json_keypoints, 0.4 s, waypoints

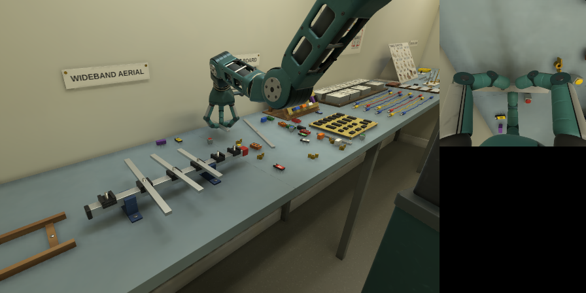R 585 56 37, 0 0 -100, -93 36 0, 15, tips 0 -14 133, 12 7 133, -17 10 136. Base. Camera -196 384 368, 83 -34 -44, -38 -92 0
{"arm": {"points": [584.4, 55.4, 157.1, 601.2, 49.2, 37.1, 568.4, 61.9, 37.0], "thumb": [0.0, -13.9, 133.0], "index": [11.8, 6.8, 132.6], "middle": [-17.5, 10.1, 135.8]}, "base": [0.0, 0.0, 0.000]}

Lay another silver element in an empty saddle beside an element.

{"arm": {"points": [456.2, 106.6, 201.7, 466.0, 103.6, 81.7, 446.2, 110.1, 81.7], "thumb": [0.0, -12.1, 131.6], "index": [6.7, 3.9, 128.8], "middle": [-5.9, 3.7, 128.2]}, "base": [0.2, 0.0, 0.001]}
